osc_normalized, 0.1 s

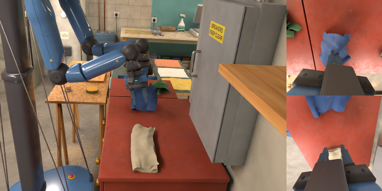R 497 -227 1039, 24 0 -97, 97 -1 24, 41. L 532 -42 1025, 13 0 -99, -22 -98 -3, 3. Base. Camera 418 -1292 1530, 8 91 -40, 100 -6 6

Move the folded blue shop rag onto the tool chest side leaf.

[0.000, 0.000, 0.000, 0.000, 0.000, 0.000, 0.12, -0.006, 0.025, 0.046, 0.009, -0.022, -0.077, 1.00, 0.000, 0.000, 0.000]
